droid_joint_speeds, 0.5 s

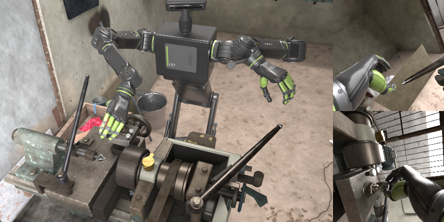R joints 118 14 -115 74 -123 55 -142, 695 -73 1182, 51 -43 -74, 82 51 27, 6, tips 14 33 124, 21 68 125, 5 41 111, -12 92 122, -27 92 108. L joints 139 65 -108 110 51 -116 82, 442 468 1274, 18 38 -91, -40 -81 -42, 47, tips 15 -16 124, 21 -77 125, 3 -78 125, -12 -79 122, -27 -80 109. Torso joints 438. Camera 1326 412 1940, -70 -29 -66, -35 94 -4

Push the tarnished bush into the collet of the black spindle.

[-0.19, -0.09, 0.23, -0.53, 0.45, -0.04, -0.05, 1.00, 0.000, 0.000, 0.000, 0.000, 0.000, 0.000, 0.000, 0.000, 0.000, 0.000, 0.000, 0.000, 0.000, 0.000, 0.000, 0.00, 0.00, 0.00, 0.00, 0.00, 0.00, 0.00, 0.51, 0.000, 0.000, 0.000, 0.000, 0.000, 0.000, 0.000, 0.000, 0.000, 0.000, 0.000, 0.000, 0.000, 0.000, 0.000, 0.000]
